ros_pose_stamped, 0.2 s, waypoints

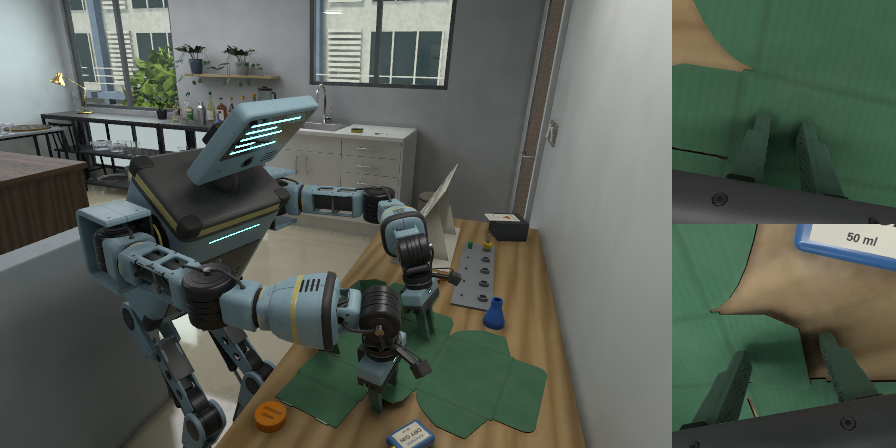R 693 -87 21, -1 21 -98, 8 -97 -22, 60. L 672 155 17, 27 2 -96, 7 -100 0, 24. Base. Camera 992 -672 614, -55 76 -35, 80 59 2
right_pose: {position: {x: 0.6930, y: -0.0874, z: 0.0211}, orientation: {x: -0.993, y: -0.040, z: 0.003, w: 0.108}}
right_gripper: {position: 0.0596}
left_pose: {position: {x: 0.6717, y: 0.1550, z: 0.0170}, orientation: {x: -0.990, y: -0.034, z: -0.139, w: 0.003}}
left_gripper: {position: 0.0242}
base: {forward: 0.0000, left: 0.0000, turn_left: 0.000}

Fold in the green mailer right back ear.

right_pose: {position: {x: 0.6943, y: -0.0871, z: 0.0198}, orientation: {x: -0.993, y: -0.040, z: 0.003, w: 0.108}}
left_pose: {position: {x: 0.6709, y: 0.1547, z: 0.0071}, orientation: {x: -0.990, y: -0.034, z: -0.134, w: 0.003}}
left_gripper: {position: 0.0240}
base: {forward: 0.0000, left: 0.0001, turn_left: 0.000}
